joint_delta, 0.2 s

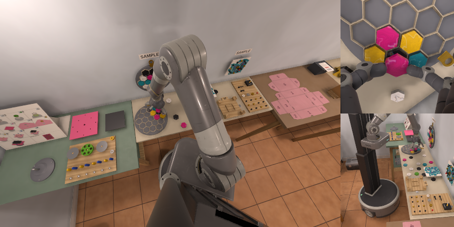R joints -50 44 2 110 -9 28 -23, 376 406 54, 1 4 -100, 36 93 4, 36, tips 0 -32 158, 30 111 167, 0 27 160, -30 111 167. Torso joints 830. Base. Head 19 64. Camera -2 176 878, 41 14 -90, 32 -95 0

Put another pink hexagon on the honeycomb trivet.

R439515489466508521555485t500501500i500500500m500497499r500500500 B500500500 E500500
